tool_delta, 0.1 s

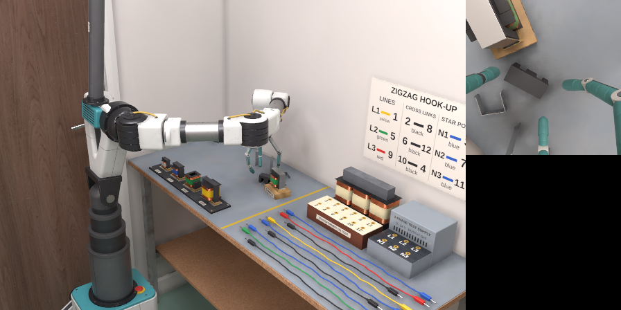R 114 979 2005, 0 100 0, -88 0 48, 86, tips 0 -74 200, 32 18 201, -32 18 201. Base. Camera 1837, 0 42 91, 100 0 0

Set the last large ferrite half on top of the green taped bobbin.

R500500502500500500490t500500500i492496499m507496499
